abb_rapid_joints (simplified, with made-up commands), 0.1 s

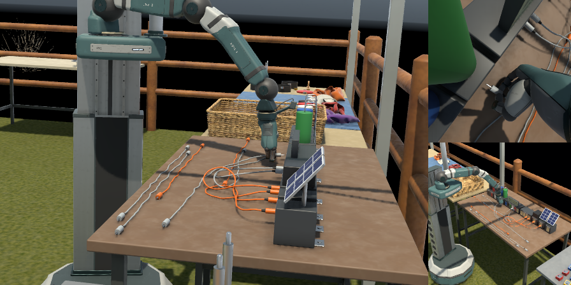R joints -61 84 56 35 83, 332 566 23, -53 28 -80, 77 -25 -59, 0, tips 17 37 105, 19 57 107, 6 45 63. Torso joints 839. Base. Camera 2331 81 498, -97 14 -21, 13 99 4
MoveAbsJ [-61.1,83.6,56.4,35.4,82.7], v10, fine, tool0;
g_MoveTo 0.0;
Set_thumb [17.1,37.0,104.6];
Set_index [18.6,57.3,107.3];
Set_middle [6.5,44.6,62.8];
Set_torso [839.4];
Set_base [0.0,0.0,0.0];

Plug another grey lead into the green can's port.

MoveAbsJ [-61.2,86.7,48.0,45.2,83.4], v400, fine, tool0;
Set_thumb [20.4,57.6,91.0];
Set_index [22.5,36.9,92.3];
Set_base [0.1,0.0,0.0];
